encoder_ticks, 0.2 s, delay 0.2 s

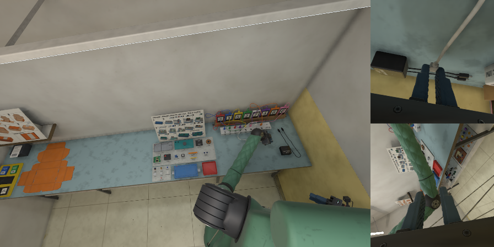R joints -26 9 20 135 83 -95 29, 382 -236 292, 19 88 -43, -21 -39 -90, 24. L joints 12 -2 -10 82 36 -67 121, 787 -3 49, 33 -61 -72, 89 46 2, 11. Torso joints 932. Base. Camera 3 235 1422, 42 30 -85, 42 -90 -11
1750,2152,2279,3588,2990,963,2373,24,2189,2026,1930,2977,2461,1285,3427,11,932,0,0,2048

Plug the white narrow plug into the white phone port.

1751,2152,2279,3588,2990,963,2373,24,2267,2102,1809,3047,2352,1140,3381,0,932,0,0,2048
